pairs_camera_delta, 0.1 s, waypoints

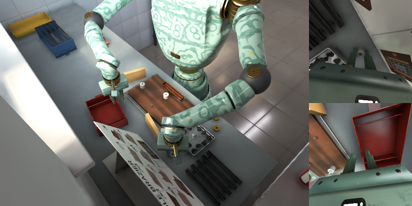R -166 -18 980, 4 62 79, -89 38 -25, 30. L 73 207 868, 6 62 78, -99 -5 11, 23. Base. Camera 828, -5 -62 -78

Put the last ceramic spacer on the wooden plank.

R: position x=+0 y=+0 z=+1 rotation rx=-0.1 ry=+0.2 rz=+0.2 | L: position x=+1 y=-1 z=-1 rotation rx=+0.1 ry=+0.1 rz=+0.7 grip=-22 | base forward=+0 left=+0 turn_left=+0.0
